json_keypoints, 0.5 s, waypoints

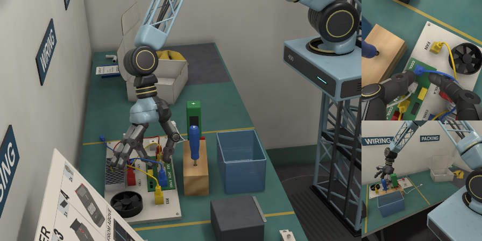R 746 234 103, -1 41 -91, 98 18 7, 23, tips 0 -24 176, 30 124 157, 0 22 178, -30 124 157. Base. Camera 1009 1405 893, -24 -84 -49, -95 30 -5
{"arm": {"points": [746.9, 185.4, 212.9, 724.7, 230.3, 101.8, 766.4, 238.2, 104.8], "thumb": [0.0, -23.7, 176.1], "index": [30.3, 124.3, 156.6], "middle": [0.0, 22.1, 178.3], "ring": [-30.3, 124.5, 157.2]}, "base": [0.0, 0.0, 0.000]}

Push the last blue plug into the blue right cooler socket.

{"arm": {"points": [742.8, 153.6, 265.3, 745.7, 197.9, 151.9, 784.4, 182.1, 154.4], "thumb": [0.0, -24.4, 175.9], "index": [30.3, 124.3, 156.5], "middle": [0.0, 21.2, 178.4], "ring": [-30.3, 124.8, 156.9]}, "base": [0.1, 0.0, 0.000]}
